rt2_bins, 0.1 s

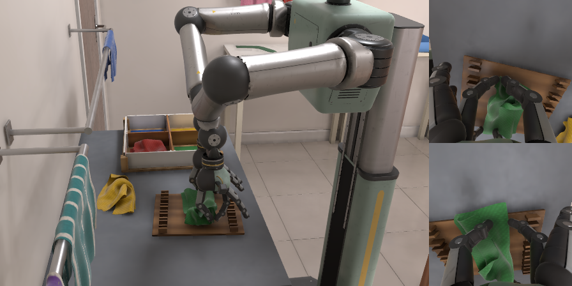R 385 -35 29, -5 2 -100, -99 10 5, 25, tips 0 -23 145, 23 101 130, 0 21 147, -23 102 129. L 395 140 53, -2 14 -99, 100 7 -1, 1, tips 0 10 146, 23 -88 140, 0 -9 148, -23 -88 140. Base. Camera 572 1188 800, -15 -89 -44, -99 15 3

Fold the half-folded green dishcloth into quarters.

0 128 128 127 128 128 128 204 128 128 128 128 128 128 128 128 128 128 128 128 128 128 128 128 128 128 254 128 128 128 128 128 128 128 128 128 128 128 128 128 128 128
